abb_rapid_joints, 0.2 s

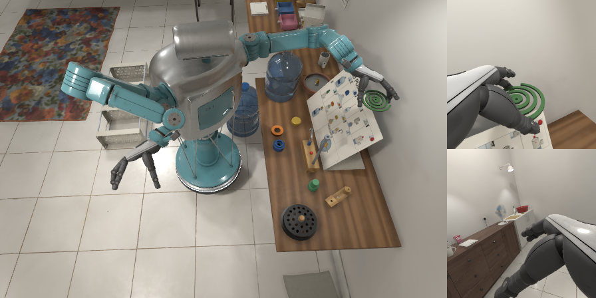R joints 19 141 11 138 -105 107 2, 392 -474 426, 64 -57 -51, -53 -82 24, 96, tips 15 -12 123, 21 106 124, 4 106 125. L joints 104 63 -62 106 53 -79 96, 631 346 376, 55 -35 -76, -67 -73 -15, 93, tips 13 -13 128, 25 -131 110, 1 -113 125. Torso joints 211. Base. Camera 806 -463 1153, -41 31 -86, 64 77 -3
T_ROB_R: MoveAbsJ [18.9,140.7,11.0,138.4,-104.5,106.8,1.5], vmax, fine, tool0;
T_ROB_R: g_MoveTo 96.0;
T_ROB_R: Set_thumb [15.0,-12.0,123.1];
T_ROB_R: Set_index [21.2,105.6,124.3];
T_ROB_R: Set_middle [4.0,106.3,125.3];
T_ROB_L: MoveAbsJ [103.6,63.4,-62.0,106.1,53.2,-79.4,96.1], vmax, fine, tool0;
T_ROB_L: g_MoveTo 93.2;
T_ROB_L: Set_thumb [13.2,-13.4,127.5];
T_ROB_L: Set_index [24.5,-130.7,109.9];
T_ROB_L: Set_middle [0.8,-112.5,125.1];
Set_torso [211.1];
Set_base [0.0,0.0,0.0];

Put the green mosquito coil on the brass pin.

T_ROB_L: MoveAbsJ [102.6,73.4,-58.4,108.6,61.5,-75.5,88.5], vmax, fine, tool0;
T_ROB_L: g_MoveTo 78.1;
T_ROB_L: Set_thumb [13.0,-19.7,127.6];
T_ROB_L: Set_index [24.4,-130.6,110.3];
T_ROB_L: Set_middle [1.4,-106.4,126.6];
Set_base [0.1,-0.3,0.0];
